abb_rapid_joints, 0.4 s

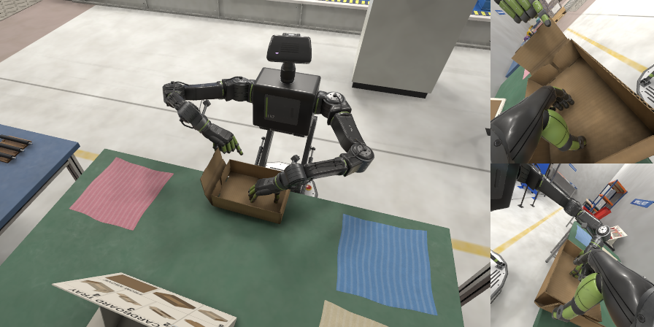R joints 104 54 -82 99 133 -70 -42, 429 -136 147, 1 21 -98, 3 98 21, 68, tips 20 -10 123, 16 102 125, 6 44 74, -10 40 67, -21 39 59. L joints 86 29 -77 80 109 -72 -42, 511 44 17, 1 0 -100, 0 100 0, 67, tips 15 -4 124, 21 -86 125, 4 -87 124, -13 -89 122, -27 -90 109. Torso joints 236. Base. Camera 1233 220 1014, -64 -23 -73, -32 95 -2
T_ROB_R: MoveAbsJ [104.0,54.5,-82.4,98.7,133.4,-70.0,-42.4], vmax, fine, tool0;
T_ROB_R: g_MoveTo 67.7;
T_ROB_R: Set_thumb [19.5,-10.1,122.5];
T_ROB_R: Set_index [15.6,101.5,125.1];
T_ROB_R: Set_middle [6.2,43.6,74.3];
T_ROB_R: Set_ring [-9.9,40.1,66.5];
T_ROB_R: Set_little [-20.9,39.0,59.3];
T_ROB_L: MoveAbsJ [86.1,29.4,-76.7,80.4,108.7,-71.9,-41.8], vmax, fine, tool0;
T_ROB_L: g_MoveTo 67.3;
T_ROB_L: Set_thumb [14.5,-4.3,124.0];
T_ROB_L: Set_index [20.8,-86.4,124.8];
T_ROB_L: Set_middle [3.7,-86.8,124.4];
T_ROB_L: Set_ring [-12.9,-89.1,121.6];
T_ROB_L: Set_little [-27.0,-89.8,109.0];
Set_torso [235.6];
Set_base [0.0,0.0,0.0];

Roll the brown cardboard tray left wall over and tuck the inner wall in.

T_ROB_R: MoveAbsJ [104.3,52.6,-82.2,98.4,132.9,-69.3,-40.8], vmax, fine, tool0;
T_ROB_R: g_MoveTo 66.2;
T_ROB_R: Set_thumb [19.0,-7.8,123.0];
T_ROB_R: Set_index [15.6,105.8,123.4];
T_ROB_R: Set_middle [6.2,43.6,74.7];
T_ROB_R: Set_ring [-10.0,40.1,66.8];
T_ROB_R: Set_little [-21.2,39.1,59.3];
T_ROB_L: MoveAbsJ [85.0,29.4,-77.4,80.4,108.0,-71.5,-42.3], vmax, fine, tool0;
T_ROB_L: g_MoveTo 65.8;
T_ROB_L: Set_thumb [14.8,-6.7,124.3];
T_ROB_L: Set_index [20.9,-87.0,125.6];
T_ROB_L: Set_middle [3.9,-87.4,125.2];
T_ROB_L: Set_ring [-12.9,-88.9,121.6];
T_ROB_L: Set_little [-27.2,-91.1,108.9];
